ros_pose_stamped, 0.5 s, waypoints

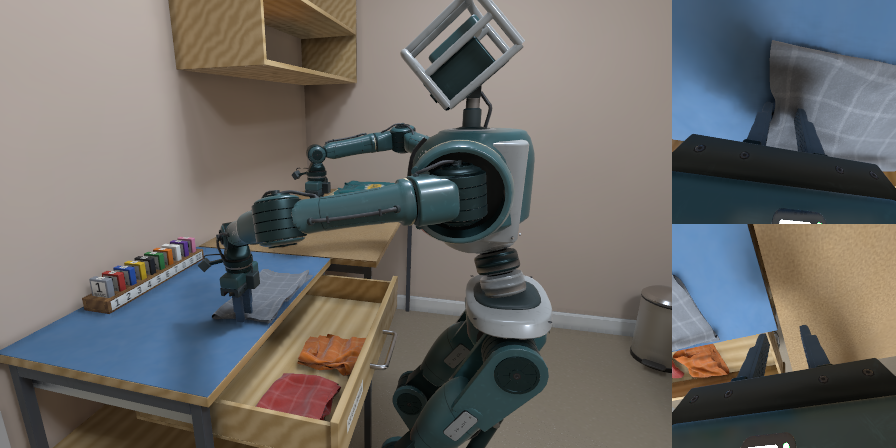R 509 -360 948, 1 0 -100, -1 -100 0, 43. L 546 124 813, 0 -4 -100, 0 -100 4, 31. Base. Camera 56 956 1303, 27 -92 -27, -96 -28 -2
right_pose: {position: {x: 0.5088, y: -0.3600, z: 0.9479}, orientation: {x: -1.000, y: 0.007, z: -0.003, w: 0.002}}
right_gripper: {position: 0.0425}
left_pose: {position: {x: 0.5457, y: 0.1240, z: 0.8131}, orientation: {x: 1.000, y: 0.000, z: 0.000, w: 0.021}}
left_gripper: {position: 0.0308}
base: {forward: 0.0000, left: 0.0000, turn_left: 0.000}

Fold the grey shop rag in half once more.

right_pose: {position: {x: 0.5093, y: -0.3600, z: 0.9475}, orientation: {x: -1.000, y: 0.007, z: -0.002, w: 0.002}}
left_pose: {position: {x: 0.5458, y: 0.1197, z: 0.8087}, orientation: {x: 1.000, y: -0.001, z: -0.003, w: 0.030}}
left_gripper: {position: 0.0191}
base: {forward: 0.0000, left: 0.0001, turn_left: 0.000}
